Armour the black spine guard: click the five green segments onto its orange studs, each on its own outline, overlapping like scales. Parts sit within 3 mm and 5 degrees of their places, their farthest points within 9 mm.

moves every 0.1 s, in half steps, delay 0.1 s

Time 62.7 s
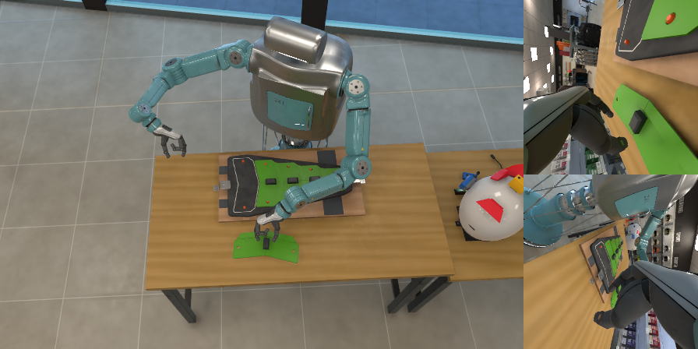C562 R398902491505582443600496503029t515517625i515578625m506544574e396875578 L489924407494581441600500491029t516484624i515423626m506457574e577890466

hold
hold
hold
L500522500t499495500i500506500
L500544500
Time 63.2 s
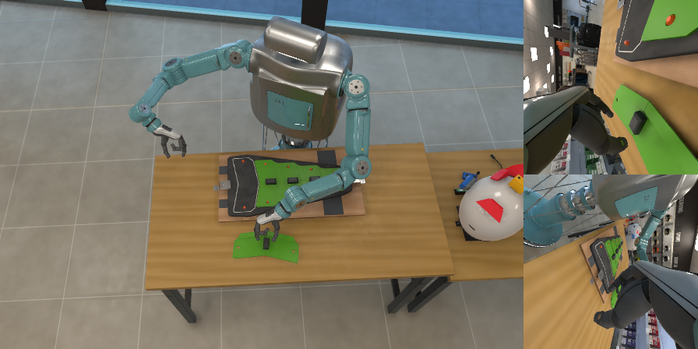C562 R398902491505582443600496503029t515517625i515578625m506544574e396875578 L488924407494581441600500491029t516484624i515423626m506457574e577890466

L500550500i500506500
L502540499t500496500i500506500
L501528502t500496500i500506500
L500516500i500506500
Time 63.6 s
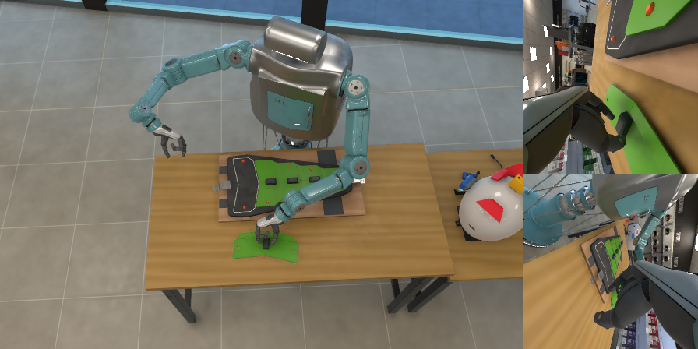C562 R398902491505582443600496503029t515517625i515578625m506544574e396875578 L489933407494581441600500491021t515479624i515429626m506457574e576893468

Lt500496500i500506500
L500502500t500496500i500506500
Lt500496500i500507500
Lt500496500i500501499
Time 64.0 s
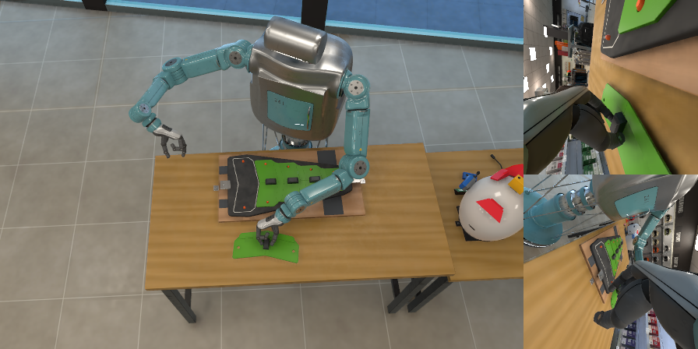C562 R398902491505582443600496503029t515517625i515578625m506544574e396875578 L488935407494581441600500491013t515475624i515436626m506457574e576894468

Lt500497499i501506498
Lt501489497i502512496m500500498
Lt501482495i503519494m500500497
Lt502480494i504520493m500500497
Lm500500497
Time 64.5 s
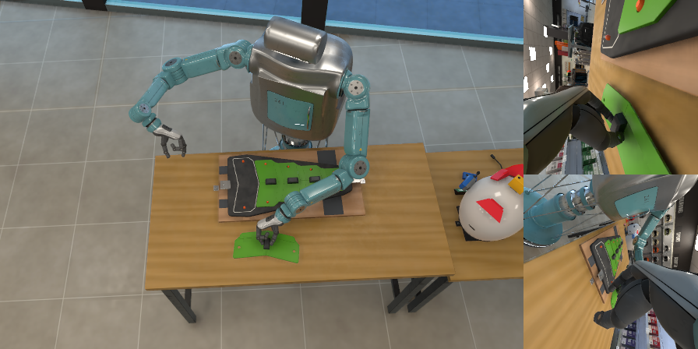C562 R398902491505582443600496503029t515517625i515578625m506544574e396875578 L489935407494581441600500491010t515473624i516439625m506456572e576894468

Lt502480494i503519493m500500497
Lm500500497
Lm500500497
L500496500
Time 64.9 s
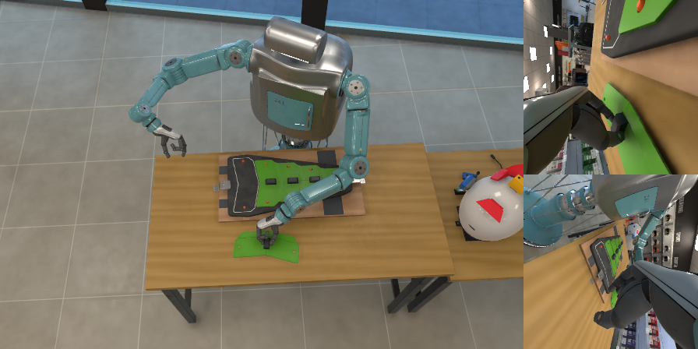C562 R398902491505582443600496503029t515517625i515578625m506544574e396875578 L488935407494581441600500491010t516473624i517440626m506456569e576894468

L500474500m500500497
L498448505500502500500
L494426521500512500500
L493420539500524500500m500499497
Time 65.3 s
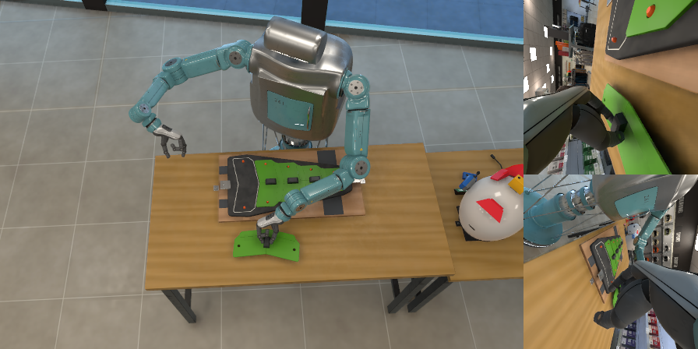C562 R398902491505582443600496503029t515517625i515578625m506544574e396875578 L488929408494581441599500490010t515473624i516440626m506456566e576892467

L489436559500538500500
L484462572500548500500
L482482578500552500500
L481492579500552500500
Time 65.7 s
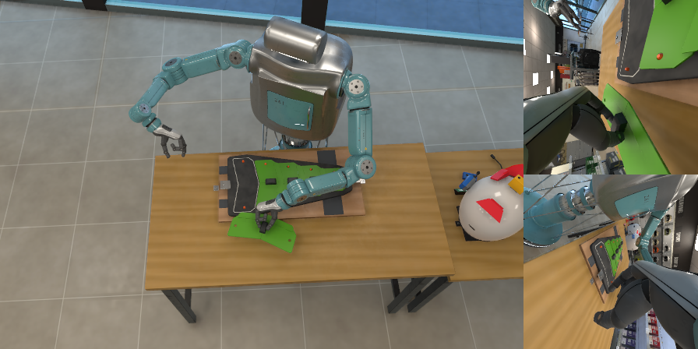C562 R398902491505582443600496503029t515517625i515578625m506544574e396875578 L485916419479580444594500465010t516473624i516440626m506455563e581888464

L481498579502550499500
L481500579502550499500
L482502578500552500500
L482500576500552500500
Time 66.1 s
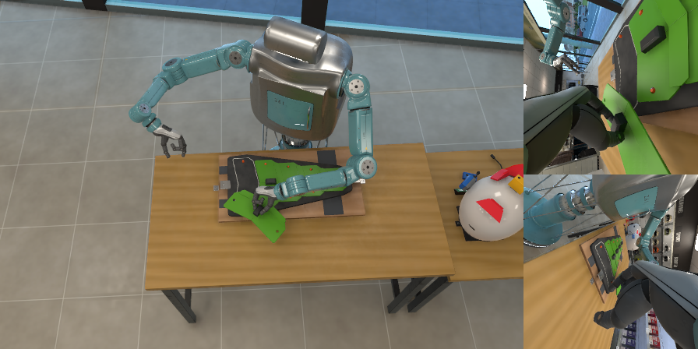C562 R398902491505582443600496503029t515517625i515578625m506544574e396875578 L481915437461581456574500433010t515473624i516440626m506455563e581887464

L482498576502550499500
L479500575502550499500
L479502575500550500500
L481504574500550500500
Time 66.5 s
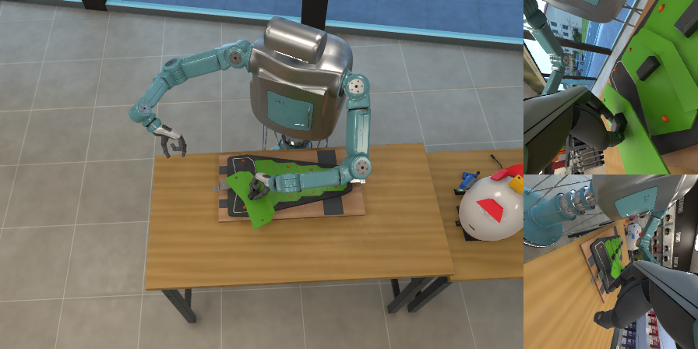C562 R398902491505582443600496503029t515517625i515578625m506544574e396875578 L476916454447581474544500410010t515473624i516440626m506455563e575888464

L483512569502546499500
L483520560502540499500
L489526541500528500500e473502504
L495528522500514500500
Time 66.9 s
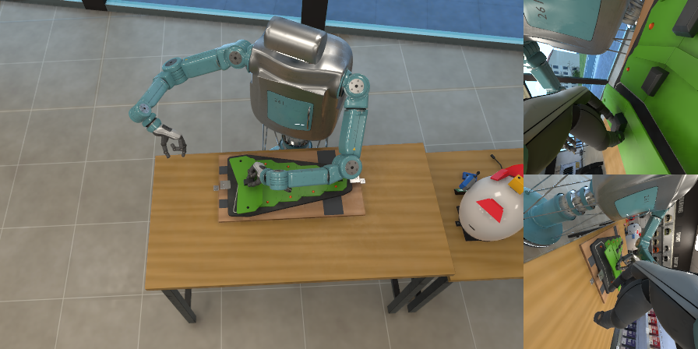C562 R398902491505582443600496503029t515517625i515578625m506544574e396875578 L472918469442581494511500401010t515473624i516440626m506455563e566888465

L499518507500504500500
hold
hold
hold
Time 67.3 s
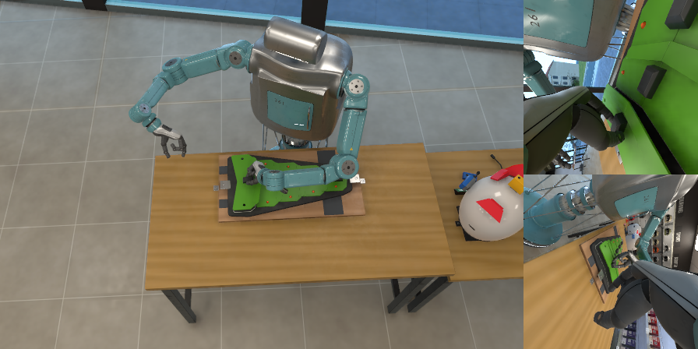C562 R398902491505582443600496503029t515517625i515578625m506544574e396875578 L471922473441581498504500400010t515473624i516440626m506455563e565889466

L502512499501502502500
L502522499
L502524499501502502500
L499518498
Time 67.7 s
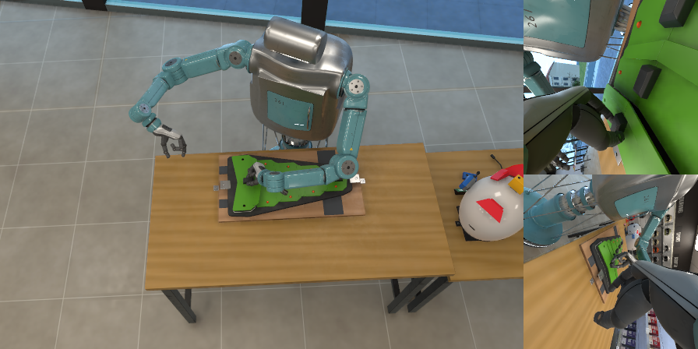C562 R398902491505582443600496503029t515517625i515578625m506544574e396875578 L471925473441581499503501400010t516473624i516440626m506455563e565890467

L500514500
L500516500
L500518500
L500518500
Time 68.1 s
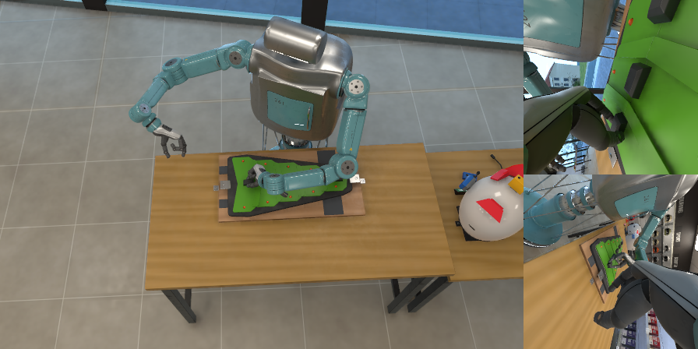C562 R398902491505582443600496503029t515517625i515578625m506544574e396875578 L471928472440580499503501400010t515472624i516439626m506455563e565891468

L500524500
L500528500
L500528500
hold
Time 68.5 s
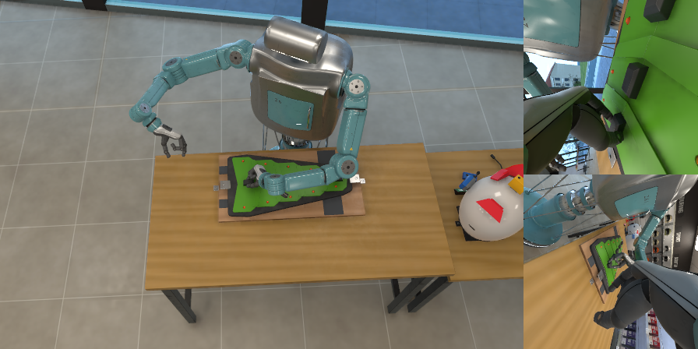C562 R398902491505582443600496503029t515517625i515578625m506544574e396875578 L471929472439579499503501400010t514472624i515440625m506455563e565892468

L499528498
hold
hold
L497532499
L497536499
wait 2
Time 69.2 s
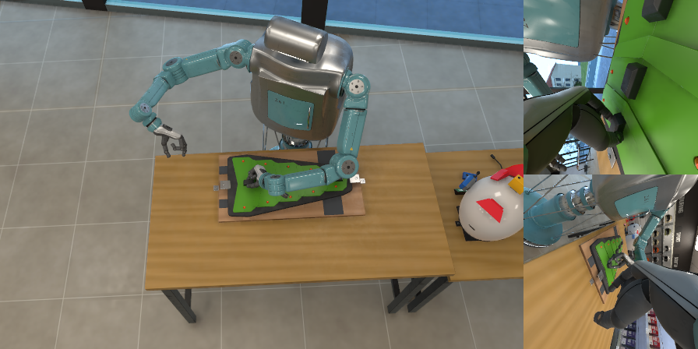C562 R398901491505582443600496503029t515517625i515578625m506544574e396875578 L472929473438579499503501400010t514472624i515440625m506455563e565892468

L497522499
L497506499
L497498499
L497492499
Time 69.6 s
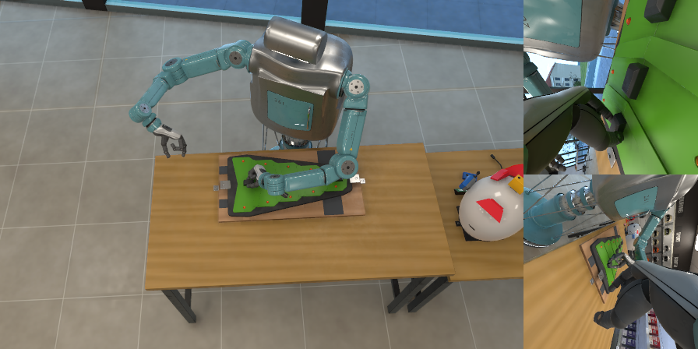C562 R398902491505582443600496503029t515517625i515578625m506544574e396876578 L472929472440580499503501400010t515472624i516439626m506455563e565892468

hold
L499494498
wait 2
L500500500t500486496i502516494
L500502500t500495499i501505499
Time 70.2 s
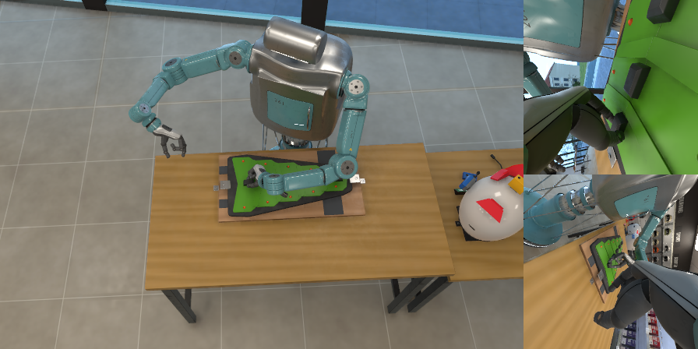C562 R398902491505582443600496503029t515517625i515578625m506544574e396875578 L471928472440580499503501400010t516472624i516439626m506455563e565892468

Lt500501500i500499500
Lt500501500i500499500
L500498500t500502500i500498500
L500492500t500502500i500498500
L500474500t500506500i500493500m500500502
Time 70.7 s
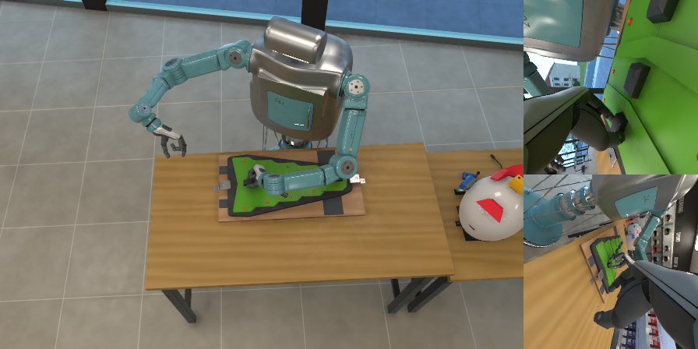C562 R398902491505582443600496503029t515517625i515578625m506544574e396875578 L471928472440580499503501400013t516474624i516437626m506455563e565892468

L500452500t500510500i500487499
L505430502t499510500i499488499m500502507
L511414504t499505500m500502508e508464476
L523412506m500501508
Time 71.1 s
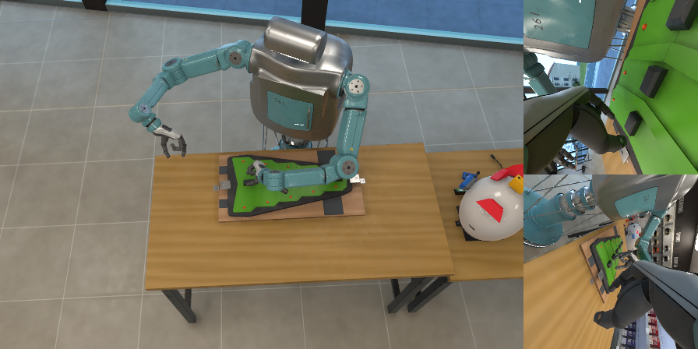C562 R398902491505582443600496503029t515517625i515578625m506544574e396875578 L472918472440580499503501400027t516483624i516426625m506456565e565888466

L538420510
L563448514m500499503
L576476518
L567494518
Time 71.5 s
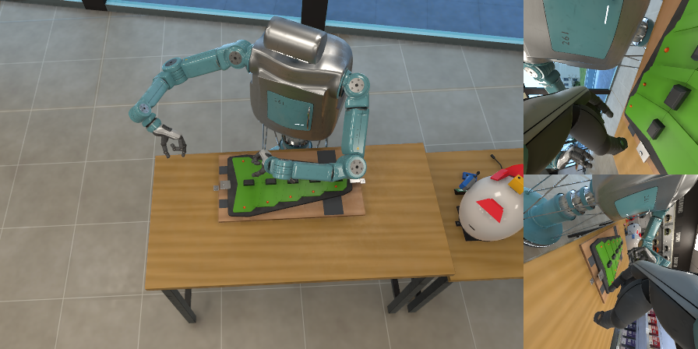C562 R398902491506582443600496503029t515517625i515578625m506544574e396875578 L480902475440580498503500400029t515484624i515423625m506457573e572883461

L546500513
L521500506
L505502502
hold
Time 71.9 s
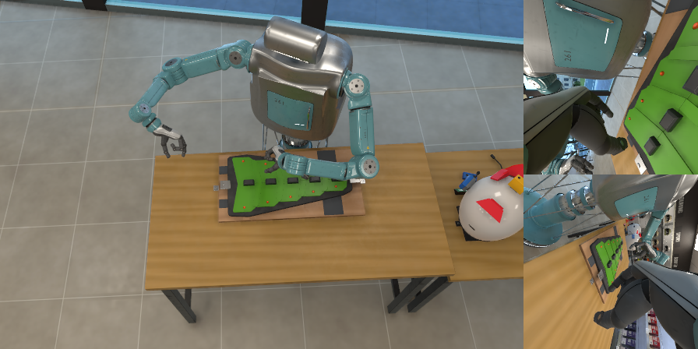C562 R398902491506582443600496503029t515517625i515578625m506544574e396875578 L491901477440580499503501400030t515484624i515423625m506456574e582884462

hold
hold
hold
hold
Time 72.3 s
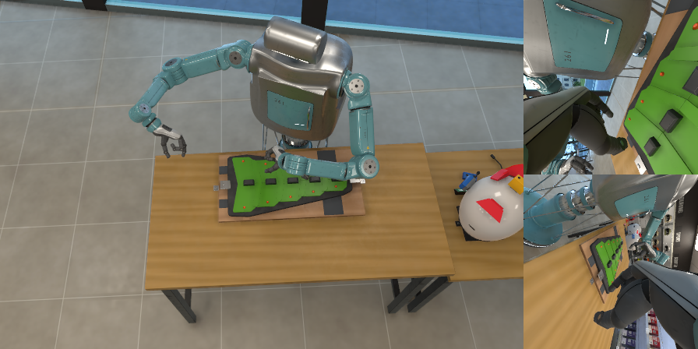C562 R398902491505582443600496503029t515517625i515578625m506544574e396875578 L491901477440580499503501400030t515484624i515423625m506456574e582884462

hold
hold
hold
hold
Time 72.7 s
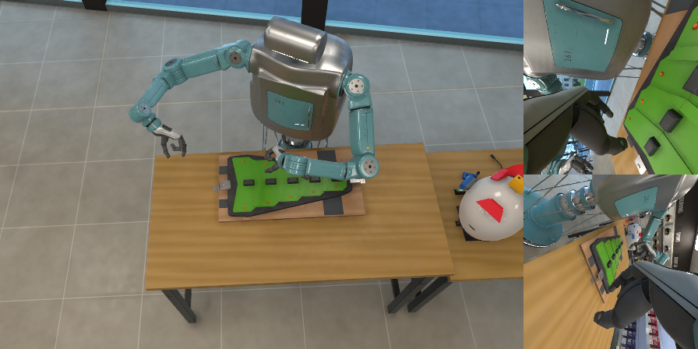C562 R398902491505582443600496503029t515517625i515578625m506544574e396875578 L491901477440580499503501400030t515484624i515423625m506456574e582884462

done
